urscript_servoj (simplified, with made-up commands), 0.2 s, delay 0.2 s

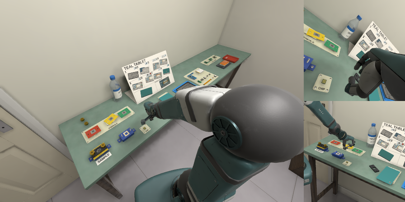R joints -7 -3 143 -5 -2, 469 65 156, 13 -1 -99, 98 15 13, 12, tips 17 28 107, 17 66 108, 6 44 74. Torso joints 648. Base. Camera 19 154 729, 69 -17 -70, -23 -97 0
servoj([-0.1243, -0.0504, 2.5033, -0.0885, -0.0392])
rq_move(222)
set_thumb([0.017, 0.028, 0.107])
set_index([0.017, 0.066, 0.108])
set_middle([0.006, 0.044, 0.074])
set_torso([0.648])
set_base([0.000, 0.000, 0.0000])

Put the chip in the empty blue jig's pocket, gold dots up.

servoj([-0.1247, -0.0649, 2.4981, -0.0691, -0.0389])
set_middle([0.006, 0.044, 0.075])
set_torso([0.608])
set_base([0.000, 0.000, 0.0002])
